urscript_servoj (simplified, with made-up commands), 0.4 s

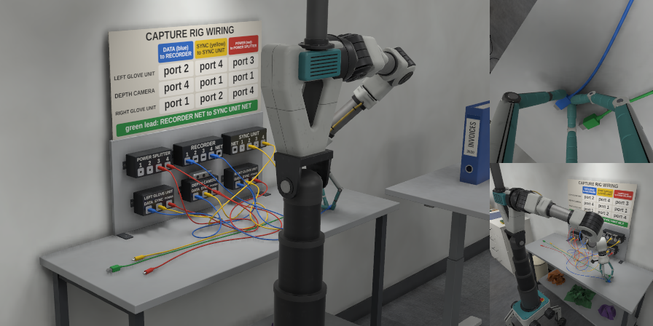R joints 60 77 -110 106 51 -61 28, 356 -570 8, -5 -31 -95, 94 31 -15, 9, tips 0 -16 198, 1 4 194, -10 6 197. Torso joints 486. Base. Camera -1193 1428 843, 68 -69 -26, -71 -70 1
servoj([1.0498, 1.3522, -1.9125, 1.8444, 0.8954, -1.0623, 0.4955])
rq_move(242)
set_thumb([0.000, -0.016, 0.198])
set_index([0.001, 0.004, 0.194])
set_middle([-0.010, 0.006, 0.197])
set_torso([0.486])
set_base([0.000, 0.000, 0.0000])

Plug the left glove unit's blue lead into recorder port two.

servoj([1.0595, 1.3729, -1.9039, 1.8715, 0.9059, -1.0812, 0.4828])
rq_move(247)
set_thumb([0.000, 0.002, 0.192])
set_index([-0.010, -0.005, 0.189])
set_middle([0.012, -0.007, 0.188])
set_base([0.000, 0.000, 0.0001])
